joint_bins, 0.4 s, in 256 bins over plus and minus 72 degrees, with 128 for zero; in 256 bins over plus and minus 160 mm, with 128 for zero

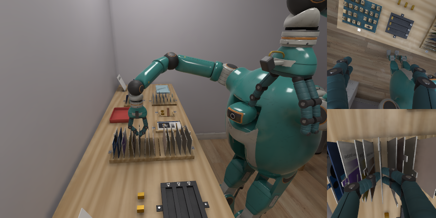R joints 108 56 -101 79 -71 73 56, 557 -217 110, -2 0 -100, -97 26 2, 0, tips 0 -9 145, 12 6 146, -12 7 146. L joints 12 140 27 104 -36 94 -57, 328 292 407, 0 0 -100, 0 -100 0, 126, tips 0 75 145, 12 -74 147, -12 -74 147. Torso joints 465. Base. Camera 707 560 580, -31 -86 -40, -94 34 0

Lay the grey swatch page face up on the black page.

131 129 129 128 130 132 128 0 128 132 126 128 124 127 128 124 127 128 128 128 128 128 128 128 255 128 128 128 128 128 128 128 128 128 128 128 128 128
